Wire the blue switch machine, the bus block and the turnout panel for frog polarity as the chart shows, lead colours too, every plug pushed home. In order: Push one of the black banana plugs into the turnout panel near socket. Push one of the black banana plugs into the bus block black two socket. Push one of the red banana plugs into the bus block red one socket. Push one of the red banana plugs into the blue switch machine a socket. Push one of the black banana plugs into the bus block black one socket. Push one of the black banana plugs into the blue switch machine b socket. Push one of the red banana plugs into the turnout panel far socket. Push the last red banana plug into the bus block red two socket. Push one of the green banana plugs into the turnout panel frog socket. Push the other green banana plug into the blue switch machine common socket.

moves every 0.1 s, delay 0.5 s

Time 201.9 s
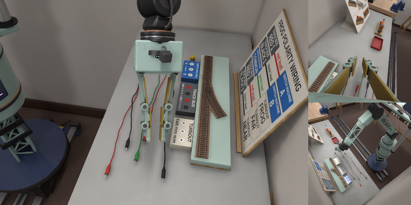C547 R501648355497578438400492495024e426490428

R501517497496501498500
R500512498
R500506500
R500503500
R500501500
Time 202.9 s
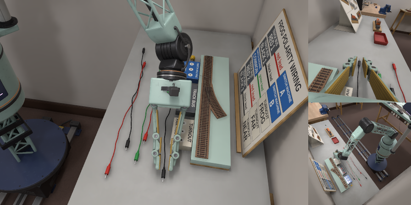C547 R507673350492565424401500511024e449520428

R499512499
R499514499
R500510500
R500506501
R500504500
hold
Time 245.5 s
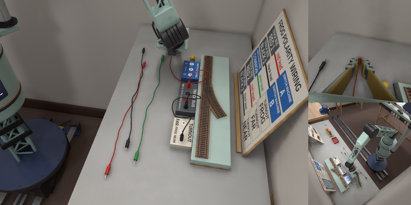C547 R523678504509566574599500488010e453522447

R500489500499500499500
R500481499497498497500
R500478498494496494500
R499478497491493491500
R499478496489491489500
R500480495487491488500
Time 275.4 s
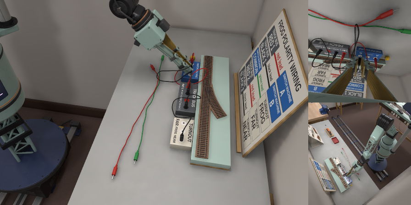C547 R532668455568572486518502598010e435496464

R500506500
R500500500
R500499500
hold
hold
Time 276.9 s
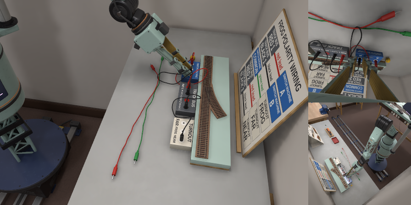C547 R531671455568572487518501598024e437498464

R471475472495487508500
R468478462494484509500
R469482457494484510500
R471488455493485511500
R472490455491487512500
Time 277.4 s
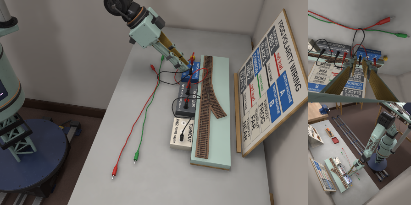C547 R526664454568573488515503599024e430491463

R475493454491490515500
R476494453492494517500
R477496452492498519500
R478497452491499519500
R481496454491496517500
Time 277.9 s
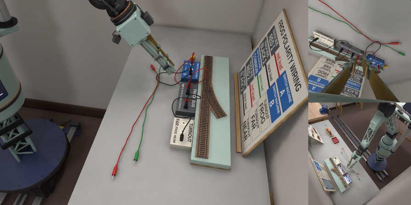C547 R511654436559581495488514598024e415477446

R482497456489493515500
R483500462488490513500
R484502464487489513500
R484503464487489513500
R486505466487489512500
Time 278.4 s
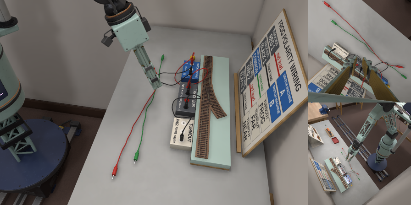C547 R498652414536593489472522593024e407473437

R486505467487489512500
R485505468487489512500
R486506469487489513500
R487507470488489513500
R488508471488489513500
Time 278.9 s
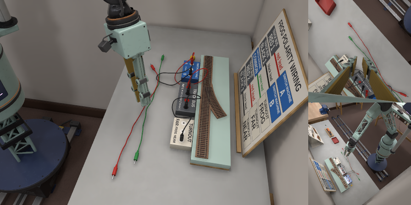C547 R489652394517596477450528582024e408475432

R487509471487489513500
R487510472487489513500
R489511473488489513500
R489512474488489513500
R489514475488489513500
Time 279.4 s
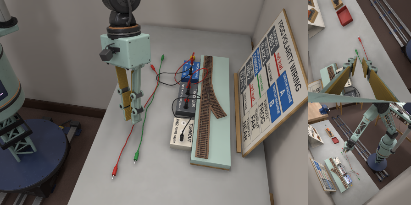C547 R482655378504592462428529563024e414480429

R489515477488489513500
R490515479489489513500
R492516482490490512500
R495516485491491511500
R496515489493492509500
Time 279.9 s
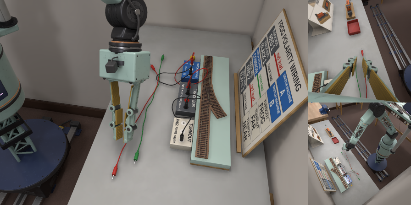C547 R476660364494584446412521542024e422488427

R497514493495494507500
R498511495
R499509497498499502500
R500506498
R500503500
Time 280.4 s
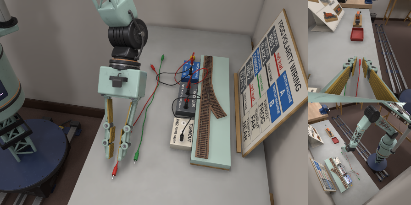C547 R471667354488572432403506523024e433499425

R500501500
hold
hold
R500507499500500500494
R499513499
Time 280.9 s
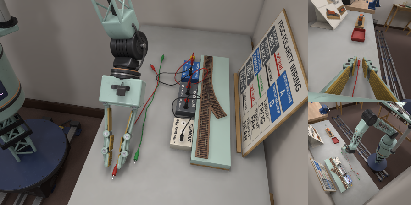C547 R470673352487568428402500517024e438506424

R500515500
R500510501500500499500
R500505501
R499504500
hold
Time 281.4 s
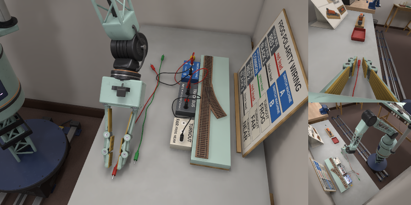C547 R470675351487568428402500517023e439507424

hold
R500502499501500500483
hold
hold
hold
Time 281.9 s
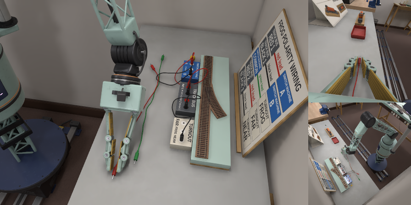C547 R470678352488568428402501517017e441510424

hold
hold
hold
hold
R499495495
R497487490
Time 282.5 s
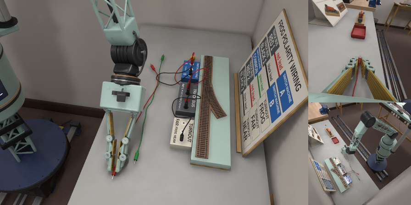C547 R470678351487569428402500518010e441510423

R494478484500500500500
R492473479
R489472472
R487472467
R485473463
R484474461
R483478459
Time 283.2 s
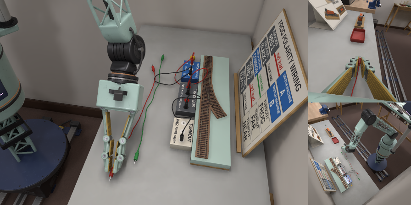C547 R468672347488569428401500517010e437506421

R483482460
R484486462
R486488468
R492493480
hold
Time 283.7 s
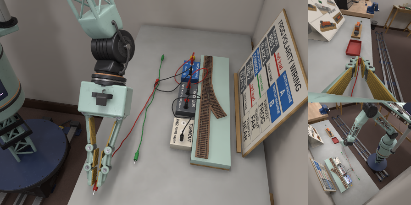C547 R461658329487569429402500517010e424495412

hold
hold
hold
hold
hold
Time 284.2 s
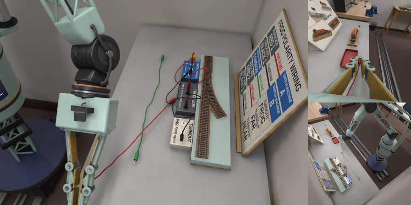C547 R454653313488569429402500517010e415491402

hold
hold
hold
hold
R490491494
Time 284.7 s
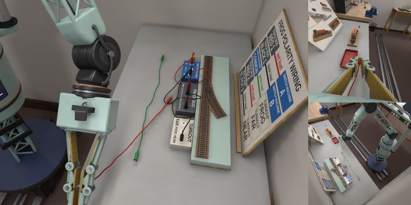C547 R455653314487568428402500517010e416491402

R481482489
R475477486
R476477486
R478479486
R481482489
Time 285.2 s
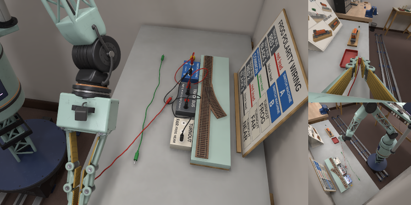C547 R454653313487568428402500517010e416491402

R489489493
hold
R500500500
hold
hold
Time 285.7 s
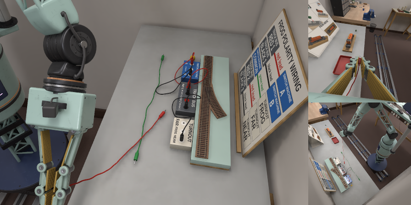C547 R443641306488569428401501517010e404482400

hold
R510500507501501497500
R520500515503502494500
R526500522505505490500
R526500524506507486500
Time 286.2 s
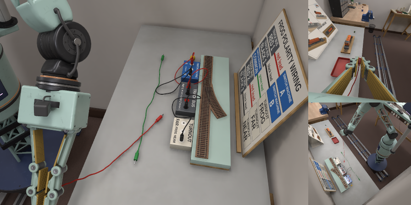C547 R441639305487568428402500518010e401480400

R525500525508508484500
R524500525509509484500
R522500524510509484500
R520501524510510484500
R519501525510510484500
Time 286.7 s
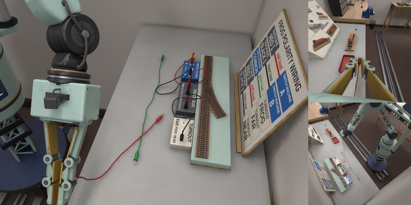C547 R449640312491572431403509523010e402480403

R519502525510510485500
R519502524510510486500
R519503524510510486500
R518503525510510486500
R518503525511511486500
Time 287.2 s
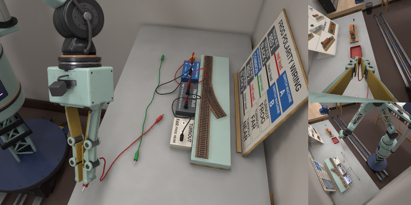C547 R460640325501582442415531542010e400476408

R517504525511511486500
R517505525511511486500
R517505525511511486500
R517504525511510486500
R518506525512509486500
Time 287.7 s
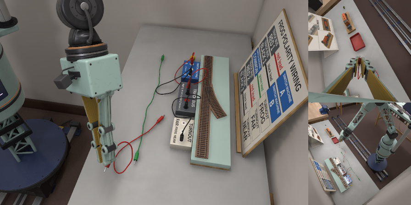C547 R470641338512588454433541562010e398473411

R518507527512507485500
R518508528512504484500
R518510529512501482500
R519511529512502482500
R518515530513504483500
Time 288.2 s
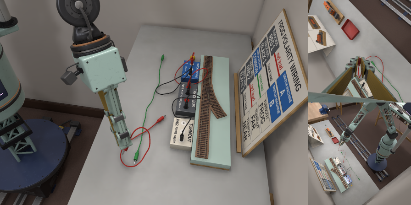C547 R480644350525591466458542581010e397472413

R520513530513507486500
R521513530513509488500
R523514530513511489500
R526514529512512490500
R528515529512513490500
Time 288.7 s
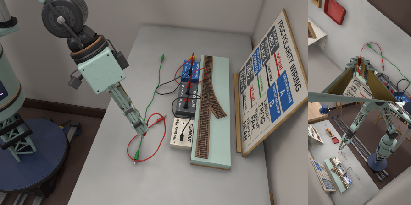C547 R490647364547586480476534591010e397473412

R530518528512513491500
R530519525511511491500
R529519521509509492500
R525518515507507494500
R520515510504504496500
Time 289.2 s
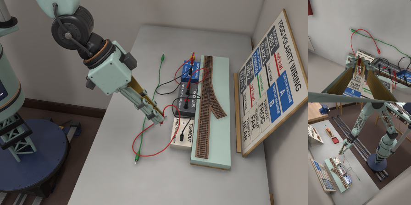C547 R502654379559579487500516599010e406479412

R514510505502502497500
R508506503
R504503502
R502502501
hold
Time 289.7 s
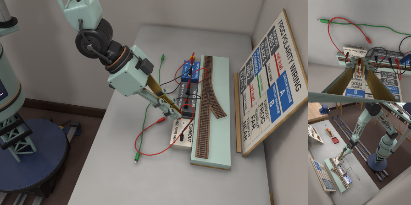C547 R517663390566574488518500598010e420490416

R500501499500499500500
hold
hold
hold
hold
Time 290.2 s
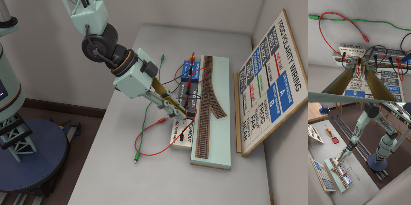C547 R520666391567573488519498598010e425493416

hold
R500502501
R499504501500501499500
R500505500
R500506500
